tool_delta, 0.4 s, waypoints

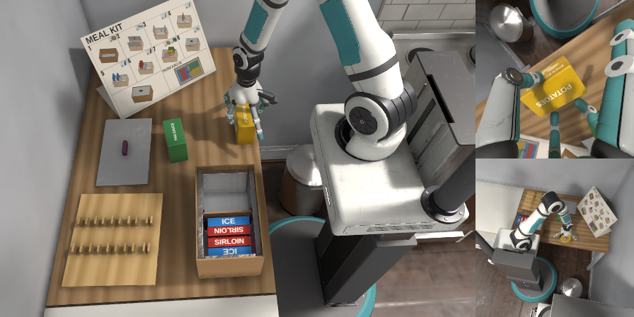R 54 1008 857, 0 100 -1, -99 0 -12, 75, tips 0 -44 147, 113 -36 129, 27 37 147, -27 37 147, -111 -36 131. Base. Camera 1112, 3 83 56, 100 -3 0

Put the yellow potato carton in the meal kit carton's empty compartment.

R500501506500500500487t500505500i500500500m495494500r505494500l497499497 B500500500
